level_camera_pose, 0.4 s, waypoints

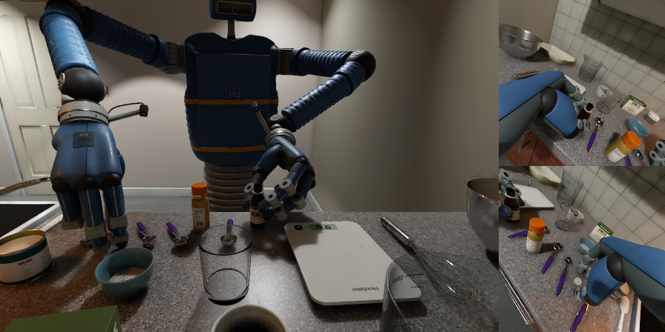R -278 278 445, 0 100 1, 41 1 -91, 38, tips 26 43 198, 42 109 199, 11 105 199, -18 66 102. L 28 245 501, -57 56 -61, -72 3 69, 26, tips 27 -46 198, 42 -98 199, 11 -98 199, -18 -68 91. Camera 1214, 0 30 95, 100 -1 0
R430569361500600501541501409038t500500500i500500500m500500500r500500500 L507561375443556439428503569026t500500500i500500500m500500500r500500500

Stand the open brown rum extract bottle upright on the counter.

R430569361500600501541501409036i500498500r500499504 L507563375444556439428502569011t503467489i497516494m498519491r500501500
